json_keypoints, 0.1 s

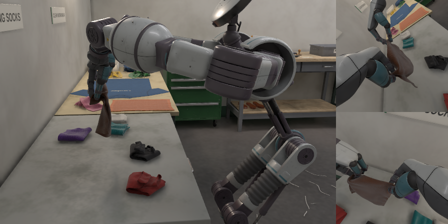R 692 28 1133, 0 37 -93, 100 0 0, 0, tips 22 51 152, 30 72 154, 5 69 153. L 704 203 1111, 15 4 -99, -27 96 0, 2, tips 21 -48 152, 30 -71 154, 6 -70 153. Base. Camera 586 1332 1394, -12 -95 -30, -99 12 1
{"right": {"points": [692.8, -15.9, 1244.2, 682.4, 28.1, 1132.6, 702.4, 28.2, 1132.6], "thumb": [22.0, 50.5, 151.8], "index": [29.6, 71.8, 154.1], "middle": [5.5, 69.5, 152.6]}, "left": {"points": [685.4, 198.0, 1229.2, 700.5, 213.9, 1110.7, 706.5, 192.4, 1110.7], "thumb": [21.0, -47.8, 151.6], "index": [30.0, -70.8, 154.3], "middle": [5.9, -70.1, 152.9]}, "base": [0.0, 0.0, 0.000]}

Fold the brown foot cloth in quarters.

{"right": {"points": [693.1, -3.5, 1256.6, 682.6, 29.5, 1141.2, 702.6, 29.5, 1141.1], "thumb": [22.7, 59.1, 149.0], "index": [29.2, 63.6, 151.2], "middle": [5.6, 68.2, 152.0]}, "left": {"points": [696.3, 197.3, 1217.1, 699.0, 209.3, 1097.3, 706.1, 190.6, 1097.3], "thumb": [23.8, -67.3, 143.9], "index": [29.7, -55.6, 148.4], "middle": [6.5, -66.0, 150.6]}}
